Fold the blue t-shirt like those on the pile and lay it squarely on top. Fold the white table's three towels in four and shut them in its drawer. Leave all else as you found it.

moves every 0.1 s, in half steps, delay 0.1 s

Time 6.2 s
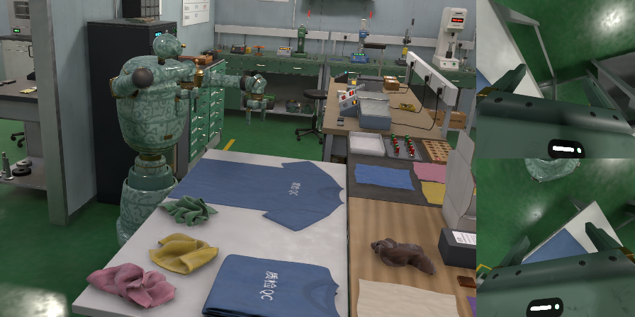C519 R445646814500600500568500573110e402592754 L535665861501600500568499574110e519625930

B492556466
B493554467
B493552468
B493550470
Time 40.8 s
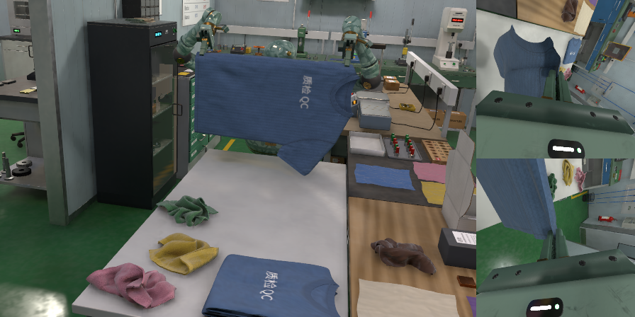C519 R464568766485570430486429431004e434577843 L617567734485570430485429432004e660588793

R494544458497500500500 L494540458
R491548458 L492548457
R490548457 L492548457
R490548457 L491548458
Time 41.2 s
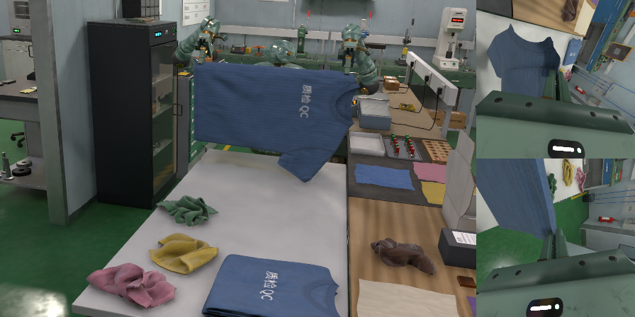C519 R463577757485570430486428432004e433582839 L615575724485570430485429432004e658595789

R491548458 L491546458
R491548458 L491548458e483542480
R491550458 L494548458
R492550457 L494548458
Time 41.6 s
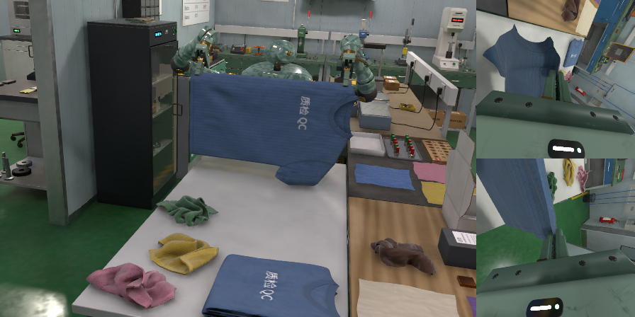C519 R461588748485570430486428432004e433588835 L613585715485570430485429432004e655603785

R492548457 L492548457
R492548457 L491548458
R491548458 L492546460
R491548458 L492546460
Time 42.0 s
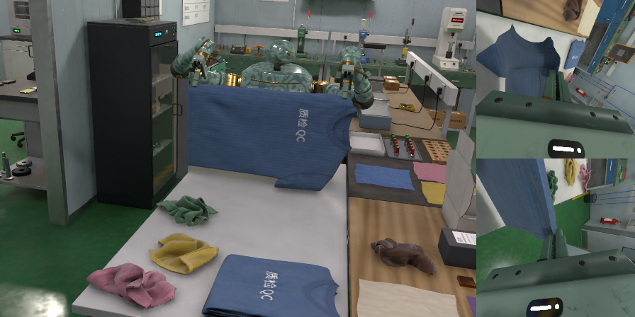C519 R459598738485570430486429432004e433593831 L611596706485570430485429431004e652610782

R491548458 L492548457
R492548457 L492548457
R491548455 L491548458
R491548458 L492546460
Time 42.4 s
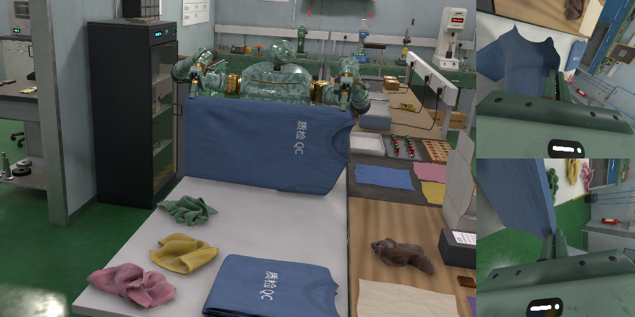C519 R457609729485570430486429432004e434598827 L609606697485570430485429431004e648616780

R491548458 L492546460
R492548457 L491548458498498501500
R491548458 L491548458
R492544462 L493542461
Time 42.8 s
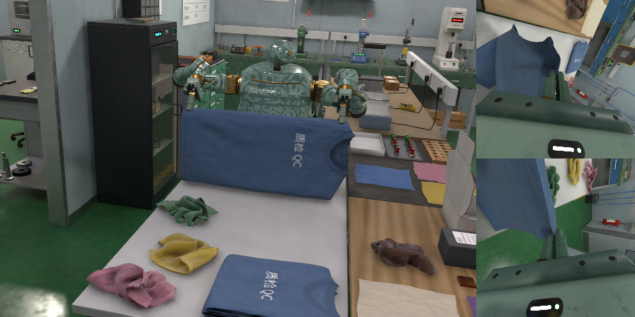C519 R455619720485570430486428432004e437603821 L607617687485570430485429431004e643620778

R493536470 L494534468
R496526477 L496526477
R497518484 L497518484
R498508491 L499508493
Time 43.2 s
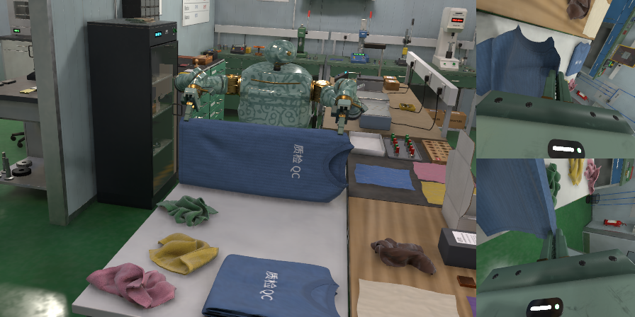C519 R453628713485570430486428432004e440608817 L606625680485570430485429431004e639622777

hold
hold
hold
hold
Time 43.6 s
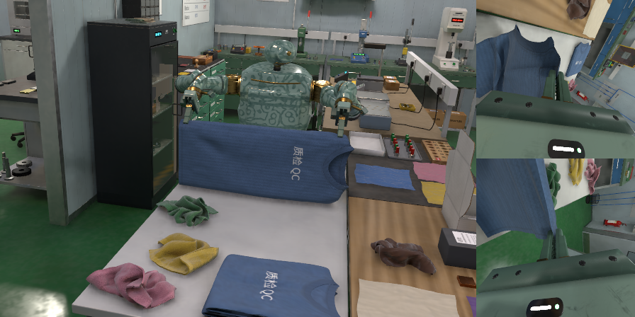C519 R453629711485570430486428432004e440608817 L606626679485570430486428432004e638622777

hold
hold
hold
hold
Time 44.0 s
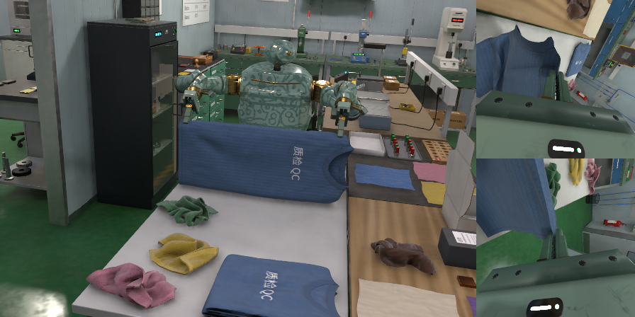C519 R453629711485570430486428432004e440608817 L606626679485570430486429432004e638622777

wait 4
R500506503 L500506500
R500514503 L500514497
R500526500 L499526493
R501534502 L499534493
R503542513 L500540500
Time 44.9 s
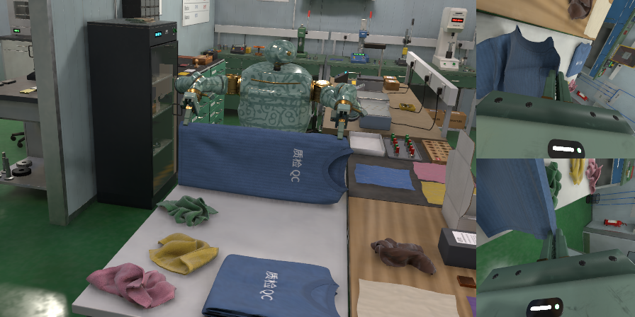C519 R453632711485570430486428432004e440610817 L605629678485570430486429431004e638624777

R503540526 L502542512497500500500
R504538536497502500500 L505540525
R508536540 L508540535
R509538542 L507540539498500501500
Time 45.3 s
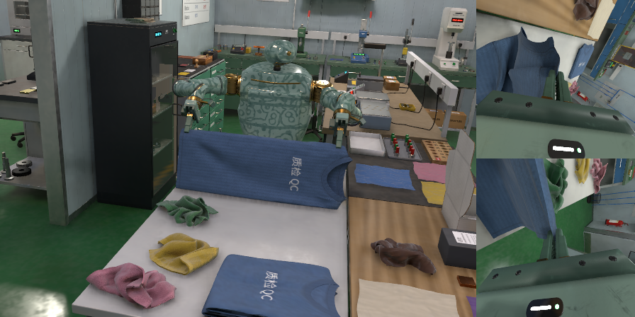C519 R454642716485569429485428433004e435615822 L606639681485569429486428432004e644632780

R508538540498500501500 L507540539
R507538539 L508540538498500501500
R507536539497500500500 L508538538
R508536540 L508538538497500500500
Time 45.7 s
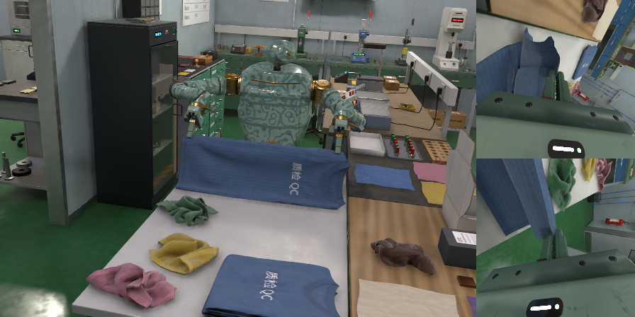C519 R455649724484568429486427433004e432618827 L607647687485568429486427433004e650638784

R506536542 L507540539
R506538542498500501500 L507540539
R508538540 L508540538498500501500
R507538539497500500500 L508540538
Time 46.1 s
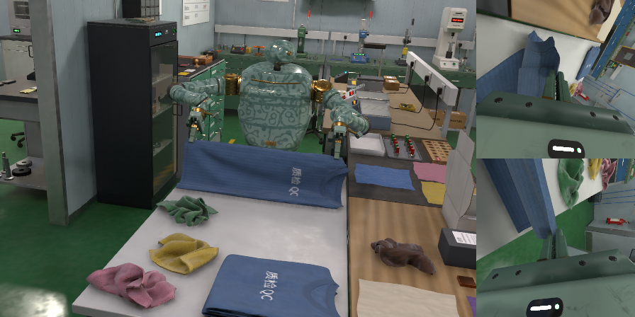C519 R457657732484567428486426434004e428621833 L609656695485567428486426434004e657644790

R507536539 L507538536
R507534536498500501500 L506534535497500500500
R506528532498500501500 L505530530
R505522525 L504524523
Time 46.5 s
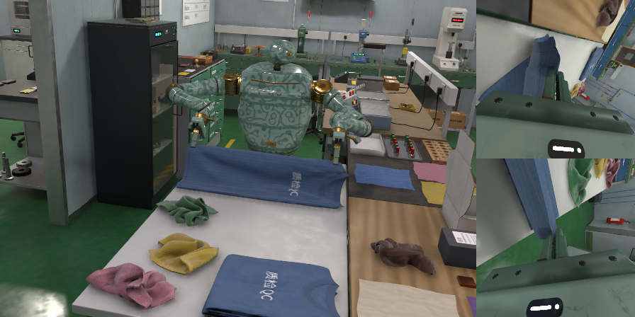C519 R459665740484567427486425435004e426624838 L610664702485566427486425435004e662648797

R503514516 L503516516
R502508509 L502508509
hold
hold
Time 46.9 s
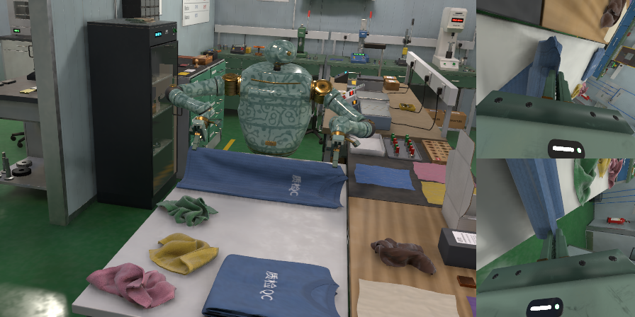C519 R460669743484566427486425435004e425626841 L611668706485566427486425435004e665649800

hold
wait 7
R500502503500500500500 L501502502500500500500
R500506506503500500500 L501508504503500500500
R501512507507500499500 L502514506507500499500
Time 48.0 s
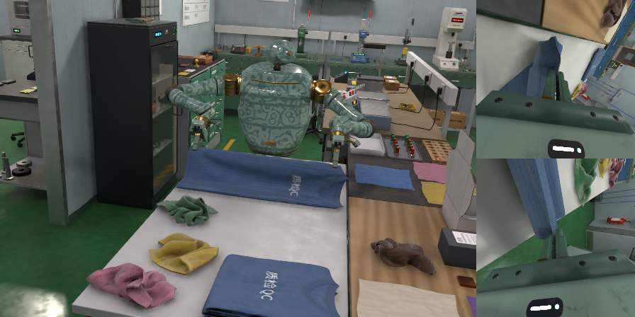C519 R460669744484567427486425435004e425626841 L611668706485567427486425435004e665649800

R502516509510500497500 L504518507510500497500
R503520510513500497500 L502520509513500497500
R502522512514500498500 L502524512514500498500
R503524516513500497500 L504526515513500497500
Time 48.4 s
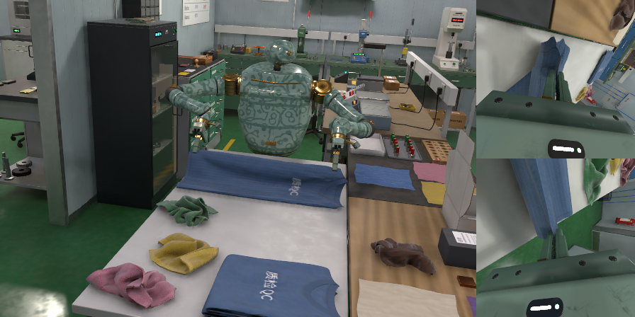C519 R460673745486573433485431429004e425626840 L611672707486572433485431429004e664649799

R504524523512500498500 L504526520510500497500
R506522532507500499500 L506526529509500498500
R507522536506500498500 L507524536507500499500
R507524539506500498500 L508522538
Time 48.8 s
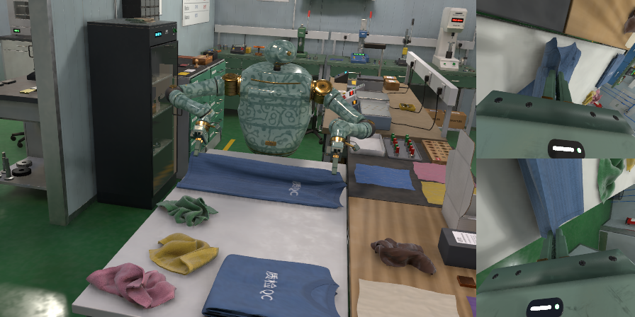C519 R462679751487578438484437424004e425627841 L613679713487578439484437424004e666649801

R507524539506500500500e493498514 L508524538504500499500
R507526536506500500500e495498512 L508526535506500498500
R507528533504500499500 L506530535507500499500
R507532533504500499500 L507530533
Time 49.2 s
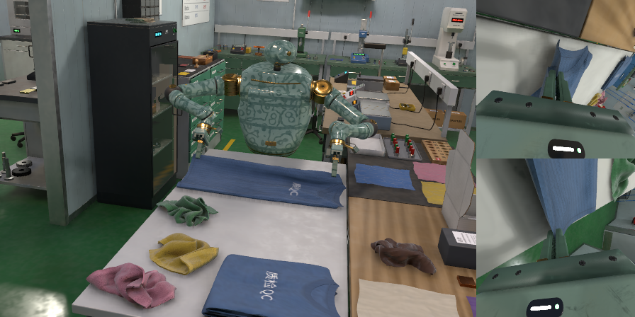C519 R463684758487580441484440422004e424627844 L614683719488580441483440422004e669650805

R507532533504500499500 L506530532504500499500
R506528529504500499500 L505528527504500499500
R505524525504500499500 L503524526504500499500
R504518520504500499500 L502520521
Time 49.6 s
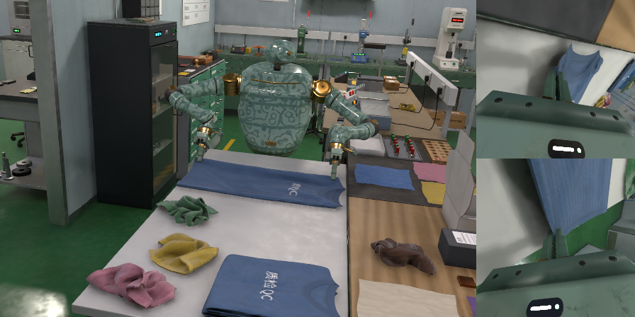C519 R464690764488582443483442420004e423629846 L615690726488582443483442420004e672651808

R503512513 L503512513503500500500
R501506507 L502506506
R500502503
hold
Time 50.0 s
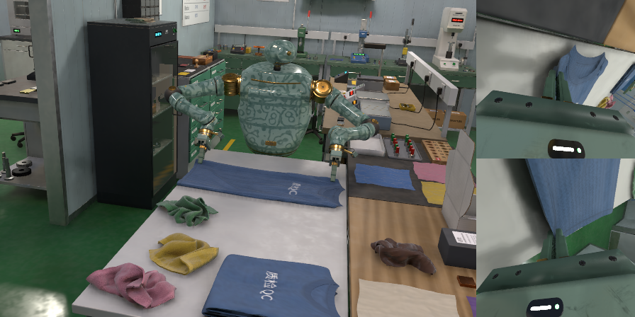C519 R465692766488582444483443419004e423629847 L615692728488582445483443419004e673651810

hold
hold
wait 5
R500500503500500500510 L500500503500500500510
R500500503500500500515 L500500503500500500515
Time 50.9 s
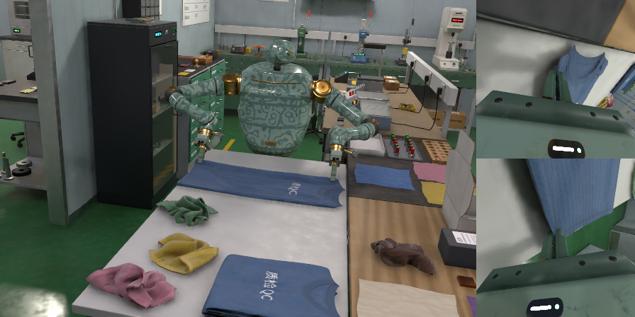C519 R465692766488582444483443419004e423629847 L616692728488582445483443419004e673651810

R501500504 L501500504
R501500504500500500524 L501500504500500500509
hold
hold
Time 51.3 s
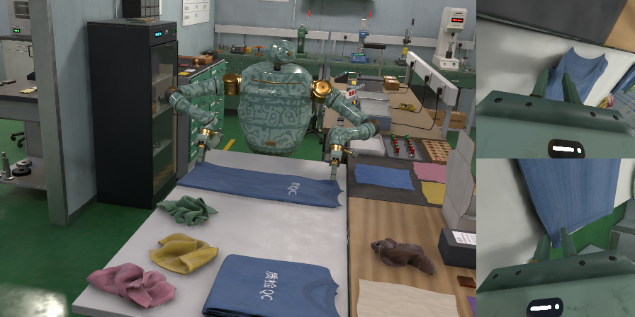C519 R465693767488582444483443420028e423629847 L616693728488582445483443419028e673651811

R501498502
hold
L500498503
hold
R500498503
R502494512503500500500 L502496509502500499500
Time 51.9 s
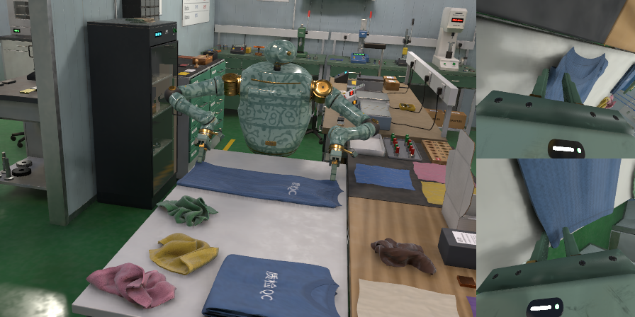C519 R465693767488582444483443419028e423629848 L616692729488582445483443419028e673651811

R504490520504500499504 L504490520504500499503
R507482533504500499500 L507482536504500499500
R509476545507500499504 L509474545507500499507
R508464550514500498500 L510462549513500497500
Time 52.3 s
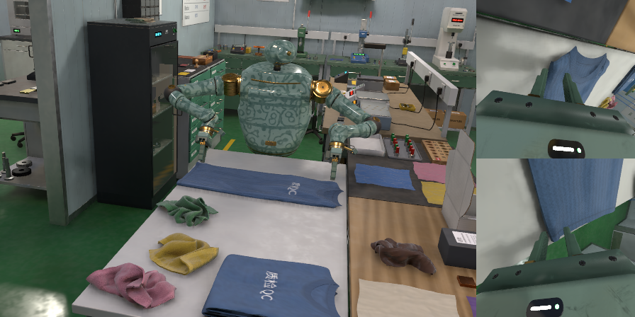C519 R466689773489584448483446417036e422627851 L617689735489584447483446417036e677647813

R510452549520500496505 L510450549520500496505
R510444543525500495500 L507444546525502495500
R510440536525500495505 L505440540526502494504
R508436519526500497500 L500436528526500494500
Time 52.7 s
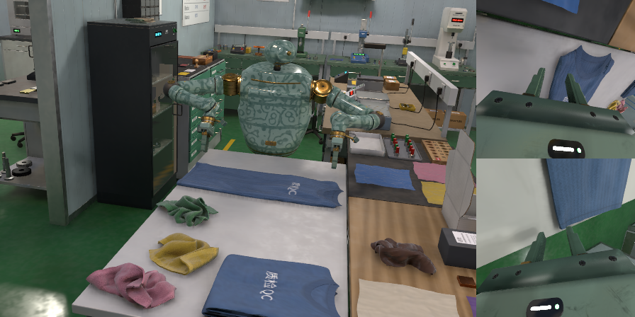C519 R469680782492591459481458411046e421623853 L619680744491591459481458411045e679641812

R508434501527500495504 L493434516527500495505
R511434491527500495500 L489432512527500495500
R512432493526500494505 L489432512527500495505
R512432495525500495500 L490430513526500494500
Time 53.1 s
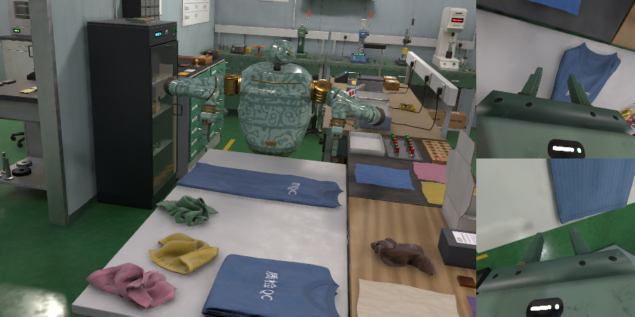C519 R470667782495597477480476405055e422618847 L617666747495597476480476405055e676635804

R512432495525500495504 L490432513525500495503
R510440494523500496500 L492438509523500496500
R509446495520500496500 L492446509520500496500
R506460498516500497500 L494458508516502497500
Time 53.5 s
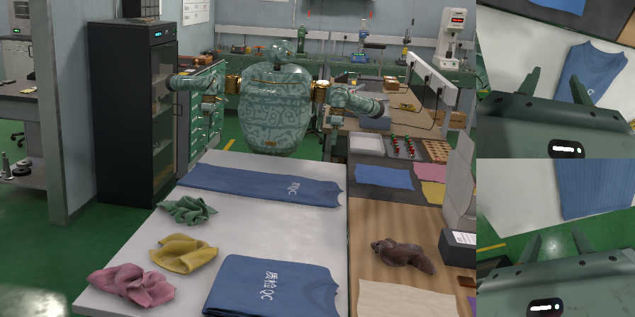C519 R473653781499600493479493402059e425611838 L616653749499600493480493402058e671624796

R504470499512500498500 L495470507512500498500
R503484500 L498486504
hold
hold
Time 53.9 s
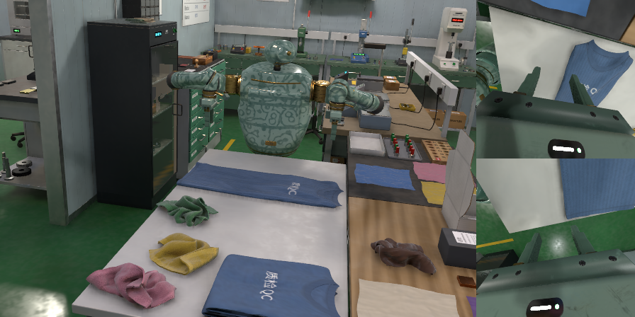C519 R473648780500600500479500402059e428607834 L615648750500600500479500402058e668617793

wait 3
R500500500
hold
hold
R498500501
hold
hold
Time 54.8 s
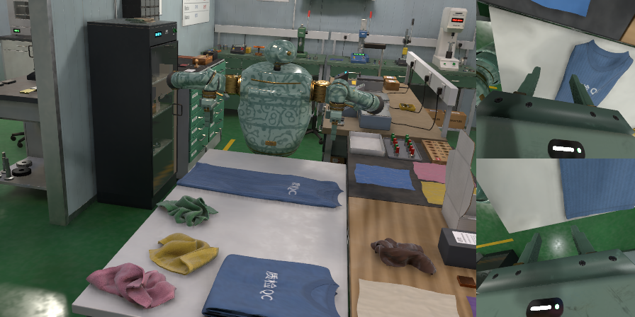C519 R473648780500600500479500402059e428608834 L615648750500600500479500402058e668617793

B498497503
B493490507
B488483513
L497494505 B484476518
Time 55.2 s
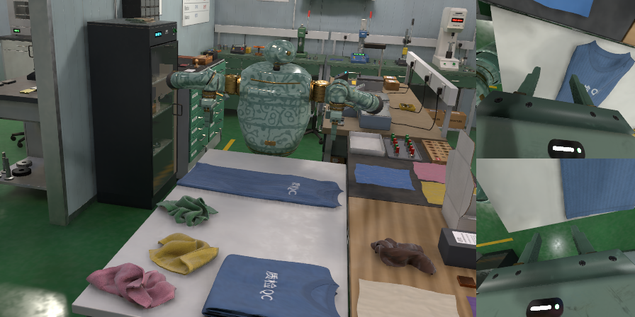C519 R473648781500600500481500402059e427608834 L615649753500600500481500402058e668617796

B481470522
B477465526
B474461530
B472457533
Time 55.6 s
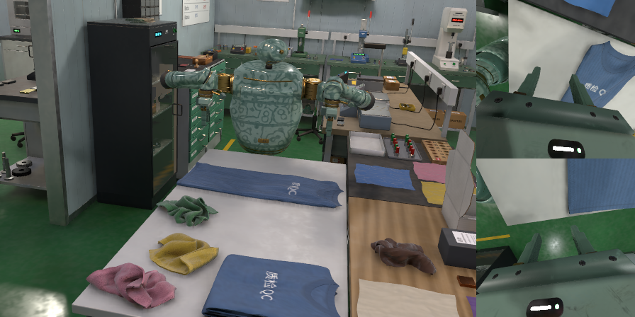C519 R468649786500600500487500401059e419608836 L612648767500600500487500401058e662617812

B471455534
B470454535
R500500500 B470454535
B471455534
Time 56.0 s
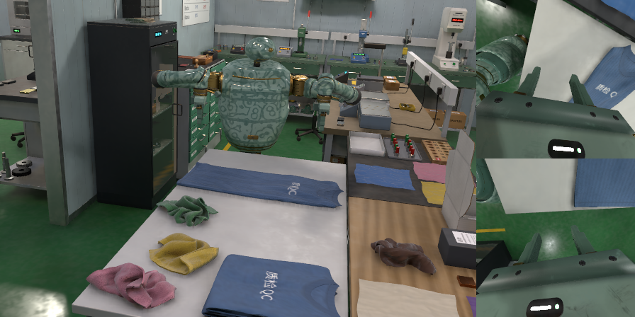C519 R461648792500600500497500400059e408608837 L606648788500600500497500400058e652617837

B472458531
B474462529
B477466526
B481471522
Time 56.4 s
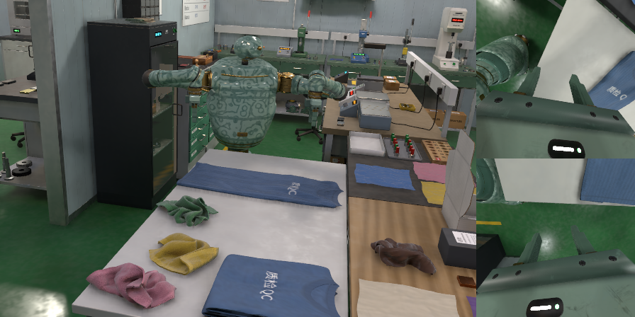C519 R454648797500600500506500400059e397608837 L599648806500600500506500400058e640617859

B485478517
B490485511
B495492506
B498496504
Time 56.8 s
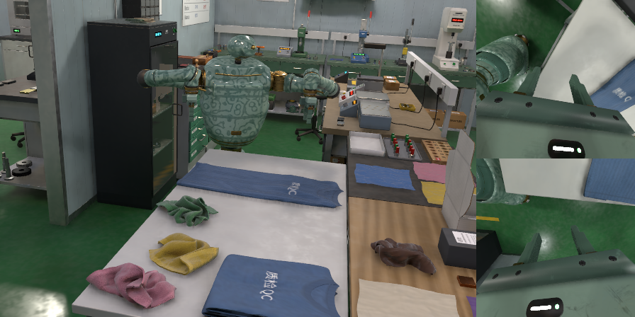C519 R451648799500600500511500401059e391608836 L595648815500600500511500401058e633617872

B498494506
B497487512
B496479520
B494472527
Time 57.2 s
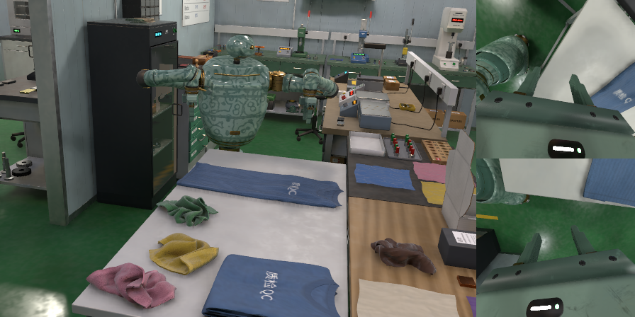C519 R451648798500600500513500401059e390608834 L594648818500600500513500401058e630617875

B493466533
B492460539
B492455544
B491450549
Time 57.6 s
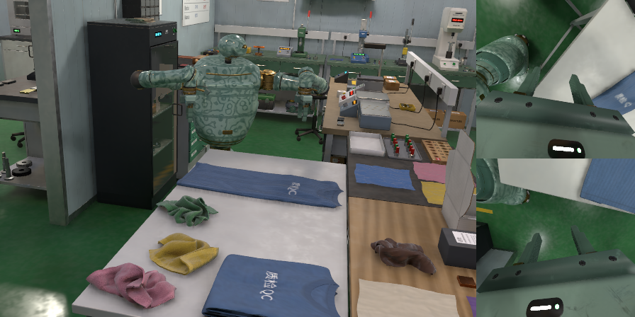C519 R448648794500600500523500403059e385608825 L589648828500600500523500403058e621617887

B490447552
B489444554
B489442556
B490441557
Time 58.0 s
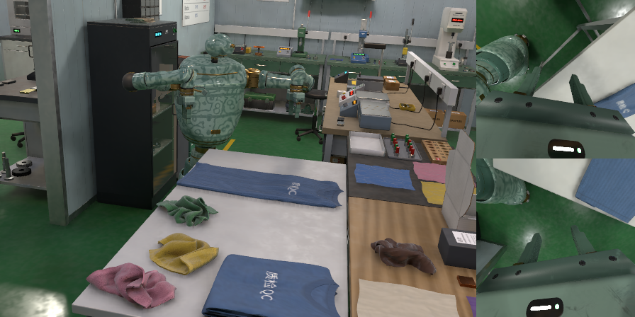C519 R446648788500600500538500407059e378608809 L580648842500600500538500407058e603617905

B490442557
B490443556
B490444554
B490447551
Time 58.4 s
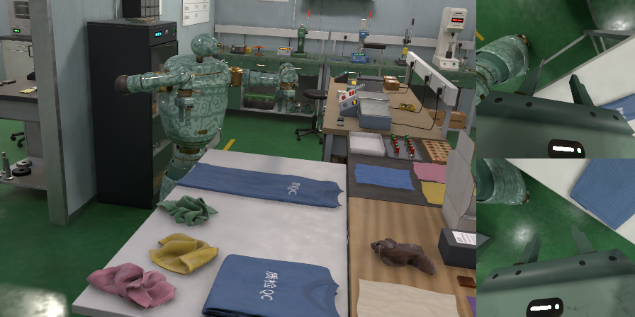C519 R444648779500600500554500416059e374608785 L566648857500600500554500416058e574617925

B491451548
B491456544
B492461538
B493466532
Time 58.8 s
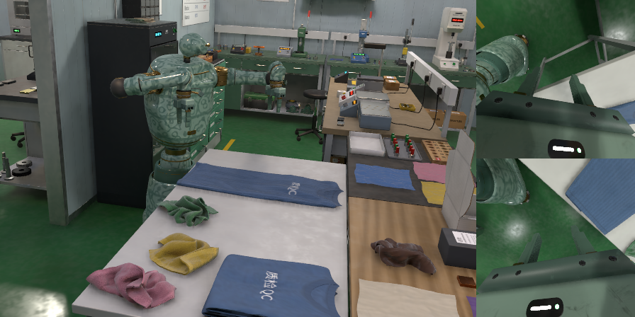C519 R444649773500600500564500423059e374608773 L556648866500600500564500423058e558617933

B495473526
B496480520
B497487513
hold
